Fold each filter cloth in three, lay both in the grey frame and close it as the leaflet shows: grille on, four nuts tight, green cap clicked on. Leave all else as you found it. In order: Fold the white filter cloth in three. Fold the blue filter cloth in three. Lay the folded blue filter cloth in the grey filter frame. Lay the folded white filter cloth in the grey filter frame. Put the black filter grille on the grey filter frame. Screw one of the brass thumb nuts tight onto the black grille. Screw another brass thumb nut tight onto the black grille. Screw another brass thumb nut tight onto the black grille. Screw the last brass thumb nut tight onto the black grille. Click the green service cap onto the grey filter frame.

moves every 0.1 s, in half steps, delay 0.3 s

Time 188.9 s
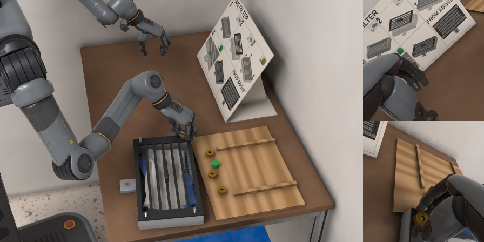C541 R494809588500600500596500471021t517528624i525565625m506565625r487541566e418775522 L468786673499600500401499489046t517484624i526422625m506422625r485422621e367711712

R500500500500530500500t504533486i499483493m500483492
R499500498500534500500r500500497
R499500498500534500500t505533486i499483493m500482492r500500497
R499500498500532500500i499483494
R498500497500532500500t508532486r500500497
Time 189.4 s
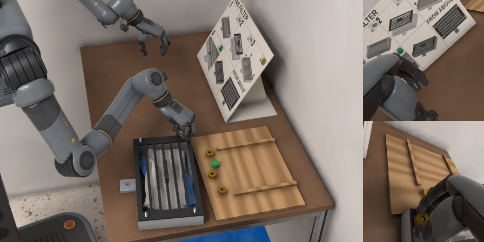C541 R494809588500600500589500455017t515530623i525562624m506564624r487541564e419776526 L468786673499600500401499489046t517484624i526422625m506422625r485422621e367711712

R498500497500534500500
R498500497499534503500r500501497
R497500495499534503500
R497500495498530501500t512532486i499485494r500501498
R495500496500522500500
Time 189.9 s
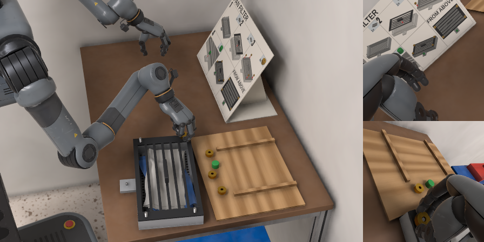C541 R494809589500600501572500430016t511531622i525561624m506564625r487541560e419777536 L468786673499600500401499489046t517484624i526422625m506422625r485422621e367711712

R495500496500514500500t514532486r500501499
R494500494500512500500e506496506
R499498498500498500500e499500498
Rt514533486e496502498
hold
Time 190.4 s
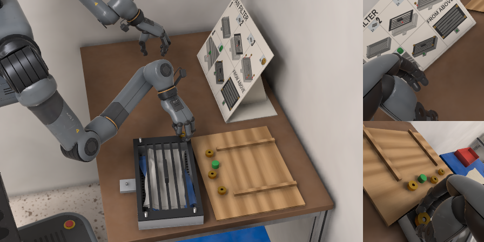C541 R495809589500600500557500418016t511530623i525561624m506564625r486542557e420777543 L469786673499600500401499489046t517484624i526422625m506422625r485422621e367711712

hold
hold
R498496497t509524491i499489496m500487494
R497492499t502507498i500497499m500496498
R497472499t500499500i500501500m500501500
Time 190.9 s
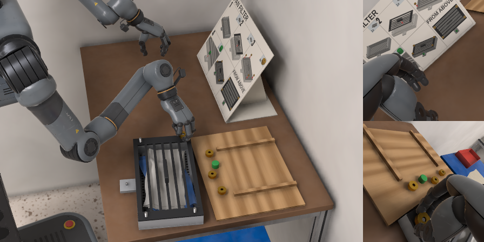C541 R494809589500600500559500419016t515530623i525561624m506564625r486543557e420777542 L468786673499600500401499489046t517484624i526422625m506422625r485422621e367711712

R500450496500500500500t500499500i500501500m500501500 L497498499
R512442478499494498500t500499500i500501500m500502500
R526456455500488500500t500494500i501507500m500506500r500499504
R545484428500480500500t501490501i501511501m500509500r500498506
R561508405500474500500t502492500i501509500r500498507e505490417
R563520397500472500500m500504500r500499505e502486412
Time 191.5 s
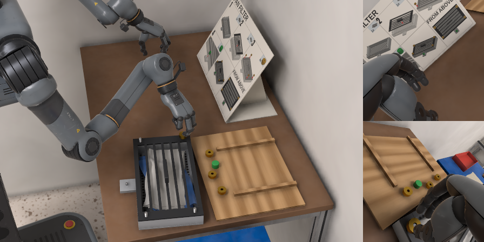C541 R495801587500600500561500420019t515529623i525563624m506566625r486543557e421776542 L468786673499600500401499489046t517484624i526422625m506422625r485422621e367711712

R558520400500472500500t501499500i500502500r500500504e497484419
R546532419499476498500e493486439
R538544439499482498500e489490455
R529546459500488500500e491494470
R520538471502492499500
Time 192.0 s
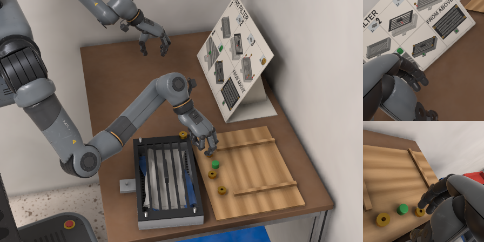C541 R510802563499600500577501436038t517519623i526573624m506574625r487540565e423773522 L468786672499600500401499489046t517484624i526422625m506422625r485422621e367711712

R508524483
hold
hold
hold
hold
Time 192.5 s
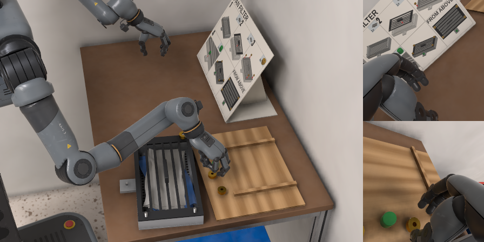C541 R517812552500600500583501445038t517520624i526574625m506574625r487541566e421772515 L468786673499600500401499489046t517484624i526422625m506422625r485422621e367711712

R500500500500498500500
R498506501t500503500i500499500m500499500
R494516501t501510498i500495499m500495498r500500499
R492524503t500503500i500498500m500498500r500499500
R495524503t501509498i500495499m500495499r500500499 L500500500
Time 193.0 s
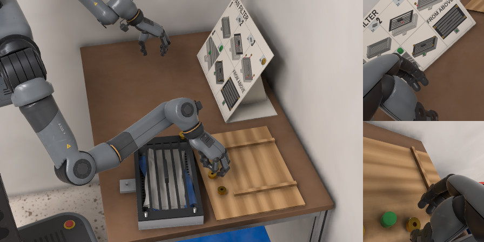C541 R517812552500600500584500445038t517520624i526574625m506574625r487541566e421772515 L468786673499600500401499489046t517484624i526422625m506422625r485422621e367711712

R497522502t500497501i500500501m500500501r500500501
R498516501
R500508500i500502500
hold
hold
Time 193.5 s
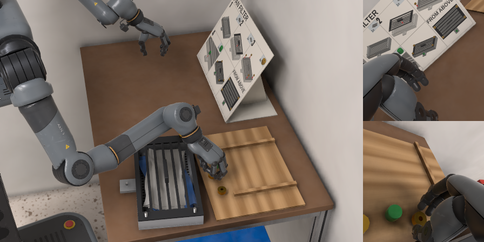C541 R516817553500600500584500445026t517528622i526569624m506570624r487540566e419773515 L468786673499600500401499489046t517484624i526422625m506422625r485422621e367711712

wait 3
R500500500
hold
hold
Rt500506500i500496500m500495500
hold
Ri500496500m500495500
Rt500504500i500496500m500494500
R498500501t500504500i500496500m500499500
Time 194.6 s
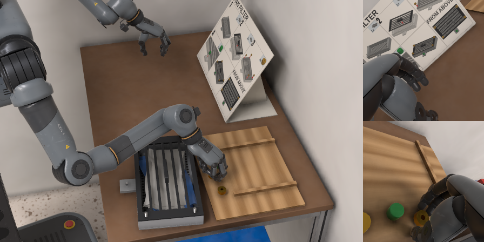C541 R516818553500600500584500445027t517526624i526569624m506569625r487540567e419773515 L468786673499600500401499489046t517484624i526422625m506422625r485422621e367711712

Rt500499500i500496500
Rt500503499i500499500m500497499
Rt501510497i500497499m500492497r500500498
Rt501515496i500496498m500491497r500500497
Ri500495498m500493497
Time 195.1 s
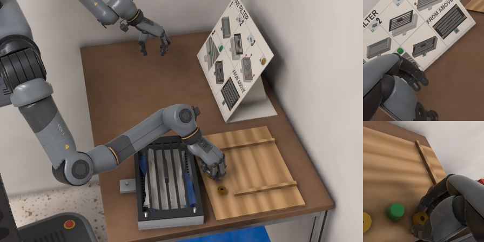C541 R516818553500600500584500445021t517528624i525565625m506566625r487540567e419773516 L468786673499600500401499489046t517484624i526422625m506422625r485422621e367711712

Rr500500497
Rm500492497r500500497
Rr500500497
hold
Rt501514496r500500497
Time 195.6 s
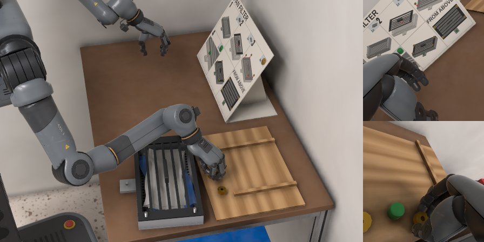C541 R516818553500600500584500445019t517530623i525564624m506564625r487541563e419773516 L468786673499600500401499489046t517484624i526422625m506422625r485422621e367711712

R502486499500498500500
R502460499500492500500t501515496i500495499r500501497
R498432497500486500500
R490412492500480500500e502482466
R482420483500460500500t501516495i500493498m500491496r500501499e489474441
R475450475500428500500t501517494m500490496e467462412
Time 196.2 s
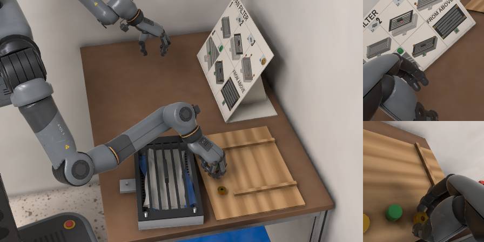C541 R516814553500600500585500448018t517530623i525565624m506565625r487541558e419772515 L468786673499600500401499489046t517484624i526422625m506422625r485422621e367711712

R466478467500406500500r500501499
R459492460500396500500
R455498457500396500500t501517495
R455500457501396502500
R458500458501400502500e493400432
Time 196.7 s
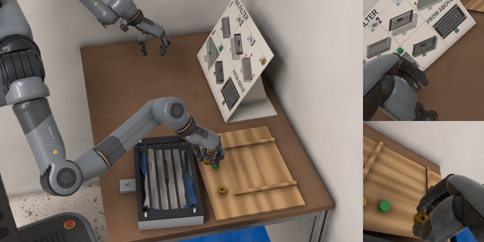C541 R511798548500600500600500496018t517531623i525565624m506565625r486542557e413764496 L468786673499600500401499489046t517484624i526422625m506422625r485422621e367711712

R460500459501404502500e504420457
R462500458503404501500e515448479
R461498456503400501500e522472493
R457498454501398502500
R457498454501396502500
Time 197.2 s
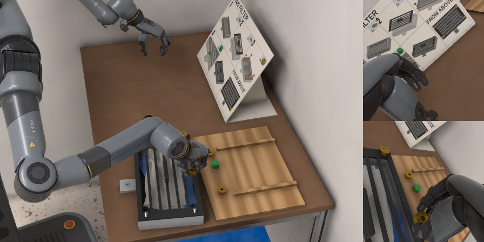C541 R499798536500600498562501579018t517530623i525564624m506565625r486543556e407740475 L468786673499600500401499489046t517484624i526422625m506422625r485422621e367711712

R457502454502396503500
R454504453499398503500
R452504450499402503500
R454506453499414503500
R461506460499426503500
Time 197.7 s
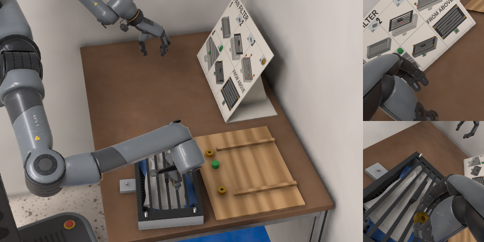C541 R488798524501600500471500596018t517530623i525564624m506565625r486543556e415735476 L468786673499600500401499489046t517484624i526422625m506422625r485422621e367711712

R468506468499442503500e511482498
R478504476498460501500e508474495
R487504487498480501500e504478495
Re504494500
R500500500
